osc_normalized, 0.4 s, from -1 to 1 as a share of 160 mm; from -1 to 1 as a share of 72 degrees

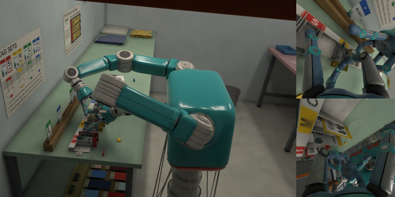R 473 -84 105, -65 34 -68, -72 0 69, 12, tips 0 -13 112, 96 0 109, 0 13 111, -93 0 111. L 460 -41 93, 71 -38 -59, 64 0 77, 0, tips 0 5 110, 87 0 116, 0 -6 110, -86 0 117. Base. Camera 218 1046 788, 1 -89 -46, -100 -5 8

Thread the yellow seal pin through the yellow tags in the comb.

[0.002, 0.131, 0.082, 0.000, 0.000, 0.000, 0.80, 0.000, 0.000, 0.000, 0.000, 0.000, 0.000, 0.000, 0.000, 0.000, 0.000, 0.000, 0.000, -0.005, 0.034, 0.016, 0.000, 0.000, 0.000, 1.00, 0.000, 0.000, 0.000, 0.000, 0.000, 0.000, 0.000, 0.000, 0.000, 0.000, 0.000, 0.000, 0.000, 0.000, 0.000]
